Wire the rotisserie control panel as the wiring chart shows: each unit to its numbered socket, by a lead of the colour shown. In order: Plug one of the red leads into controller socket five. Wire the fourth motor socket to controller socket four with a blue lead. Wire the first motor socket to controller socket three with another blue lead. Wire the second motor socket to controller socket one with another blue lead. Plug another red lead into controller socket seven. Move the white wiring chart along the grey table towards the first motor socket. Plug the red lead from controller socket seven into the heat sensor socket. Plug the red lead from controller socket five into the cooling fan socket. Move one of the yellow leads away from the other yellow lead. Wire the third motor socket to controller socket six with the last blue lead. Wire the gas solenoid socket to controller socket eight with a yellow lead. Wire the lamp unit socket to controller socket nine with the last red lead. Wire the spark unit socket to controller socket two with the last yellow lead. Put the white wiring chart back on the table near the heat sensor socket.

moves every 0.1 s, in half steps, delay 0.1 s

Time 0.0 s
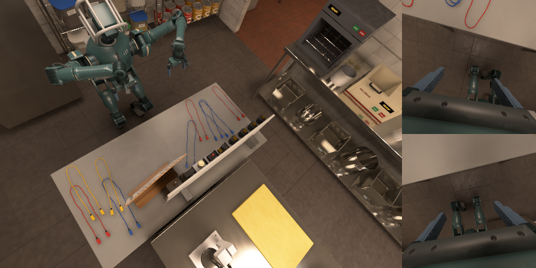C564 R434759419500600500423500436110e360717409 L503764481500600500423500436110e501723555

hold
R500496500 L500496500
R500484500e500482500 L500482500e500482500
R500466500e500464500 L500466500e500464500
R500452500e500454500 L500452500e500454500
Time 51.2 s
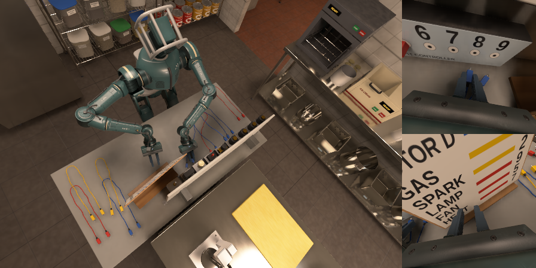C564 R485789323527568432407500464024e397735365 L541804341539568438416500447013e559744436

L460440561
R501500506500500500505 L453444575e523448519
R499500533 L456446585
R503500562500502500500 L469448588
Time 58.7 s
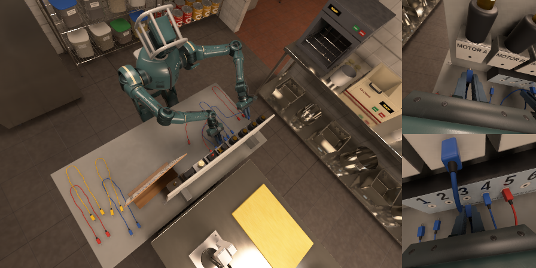C564 R588801372546568444423500437013e493742381 L632775414546568443423499437013e598731519

R513500485
R514500483
R515500476
R516500474
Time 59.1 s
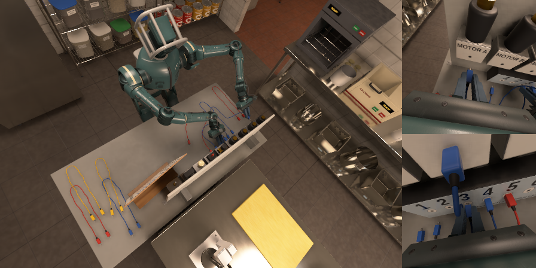C564 R590801370546569444423500437013e494743382 L631775414546568443423499437013e598731519

R515500476
hold
hold
R503500490
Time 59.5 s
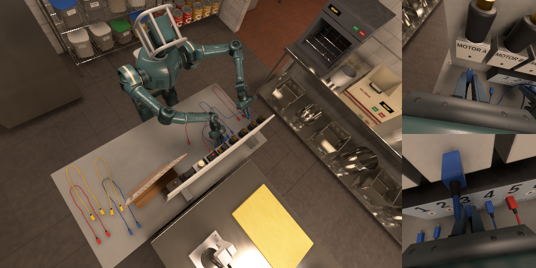C564 R591801369546569444423500437013e495744383 L631775414546568443423499437013e598731519

R497500497
R496500499e495490496
hold
hold
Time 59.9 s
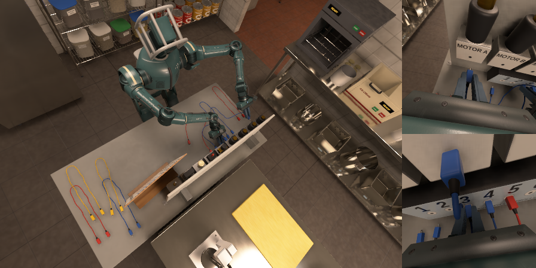C564 R591801369547568444423501436013e494743382 L632775413546568443423499437013e598731519

hold
R497500500499502502511
hold
hold
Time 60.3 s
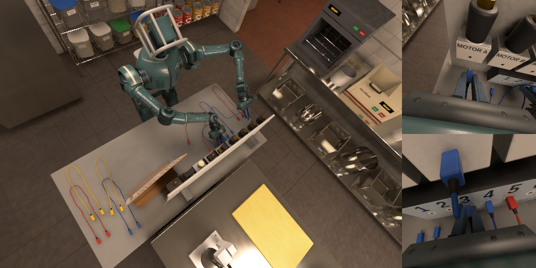C564 R590802369547568443423500437018e495743382 L632775414546568443423499437013e598731519

hold
R497500503
R482496522
R466492542
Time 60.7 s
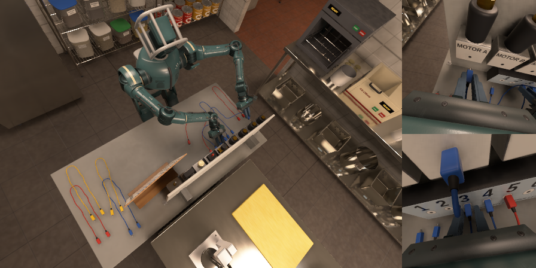C564 R590801369546568443422500437024e495743382 L632775414546568443423499437013e598731519

R454488556
R452484561e485474487
R451470566e488464493
R450458570502500501500e491460498
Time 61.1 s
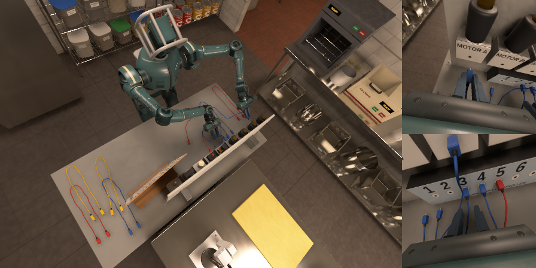C564 R580798381546568443423500437024e491739379 L632775414546568443423499437013e598731519

R449452572e493458502
R450452567
R457458558
R469468544
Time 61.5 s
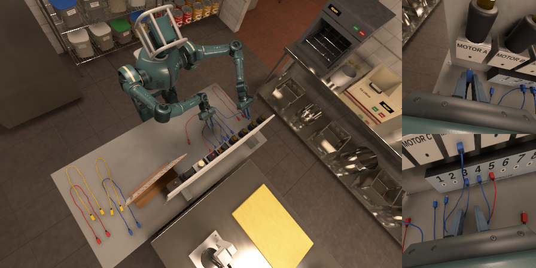C564 R570788396547568444423500436024e490730379 L632775414546568443423499437013e598731519

R484484526
R495494509
hold
hold
L509494495
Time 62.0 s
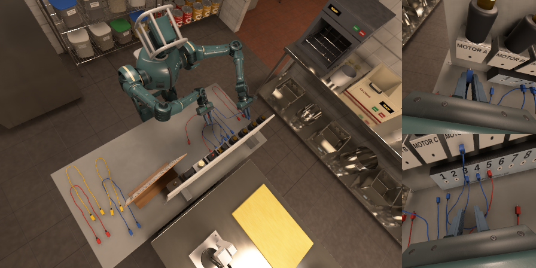C564 R566785400546568444423500437024e490728380 L632775414546568443423499437013e598731519

L519488490
L521488487
L519492487
L516496487
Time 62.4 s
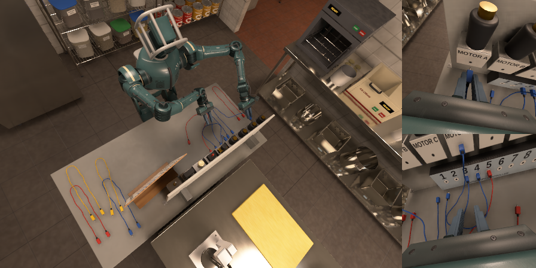C564 R566785400546568443423500437024e490728380 L635773412546568443423499437013e599730517

L514498486
L513500485e501492480
L515500482e501490477
L518502478
